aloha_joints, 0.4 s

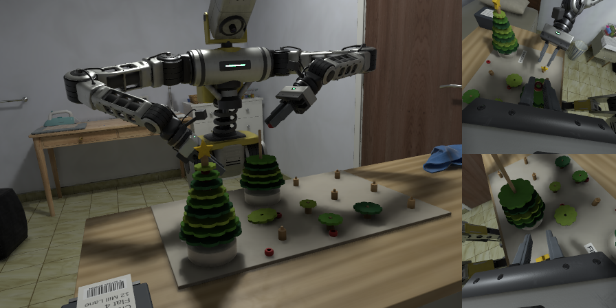R joints 72 73 -94 114 -67 38 -54, 404 -186 126, 19 68 -71, 97 -26 0, 29. L joints 88 40 -94 109 -68 36 -32, 419 -28 237, 4 -80 -59, -100 -5 0, 18. Torso joints 424. Base. Camera 1219 -460 377, -91 34 -24, 37 93 -6
[1.535, 0.705, -1.649, 1.905, -1.182, 0.621, -0.563, 0.16, 1.258, 1.271, -1.644, 1.981, -1.168, 0.668, -0.947, 0.26, 0.424, 0.000, 0.000, 0.000]

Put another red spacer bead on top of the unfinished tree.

[1.544, 0.722, -1.651, 1.951, -1.147, 0.631, -0.601, 0.11, 1.261, 1.271, -1.644, 1.984, -1.171, 0.669, -0.942, 0.26, 0.423, 0.000, 0.000, 0.000]
